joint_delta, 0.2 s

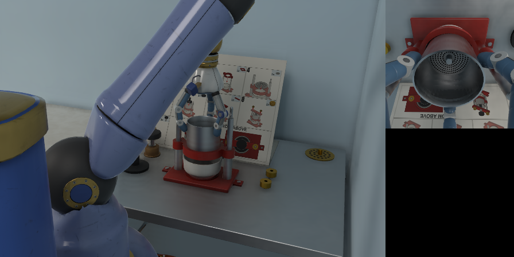R joints -118 -40 -112 96 -39 72 -34, 504 -130 143, -1 -1 -100, 65 76 -1, 77, tips 0 -47 147, 40 23 146, -40 23 146. Torso joints 541. Base. Camera -443 -236 510, 92 13 -37, 15 -99 3

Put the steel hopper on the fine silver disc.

R501500500501500499500501t500499500i501500500m499500500 B500500500
